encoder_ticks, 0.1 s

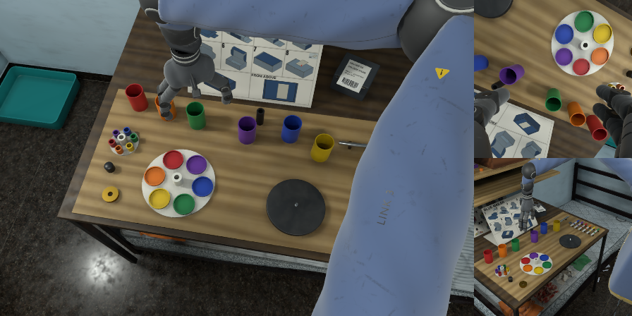R joints 112 25 -117 98 -70 17 60, 799 -94 1036, 1 0 -100, -21 98 0, 128, tips 0 -77 177, 15 74 178, -15 74 178. Torso joints 730. Base. Camera 268 -207 1797, 44 1 -90, 0 -100 -1
3327,2328,717,3164,1253,2238,2726,128,0,-77,177,15,74,178,-15,74,178,730,0,0,2048

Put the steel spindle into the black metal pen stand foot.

3332,2382,685,3182,1269,2226,2595,113,0,-71,177,15,62,178,-15,62,178,731,0,0,2048
